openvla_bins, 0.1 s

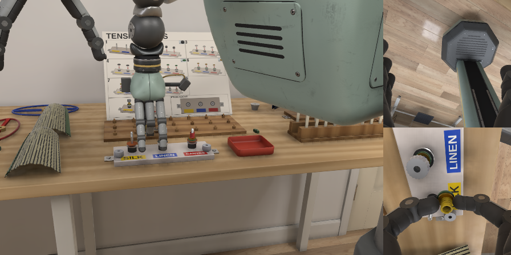R -102 13 806, -3 94 33, 23 33 -92, 14, tips 0 -18 129, 23 83 142, 0 14 131, -23 91 139. L -209 -109 507, -2 94 34, 81 -18 56, 126, tips 0 76 145, 23 -74 147, 0 -74 147, -23 -74 147. Base. Camera 356, 2 -94 -34

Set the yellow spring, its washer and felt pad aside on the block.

128 129 128 128 128 128 0 128 128 128 128 128 128 128 128 128 128 128 128 128 128 128 128 128 128 255 128 128 128 128 128 128 128 128 128 128 128 128 128 128 128
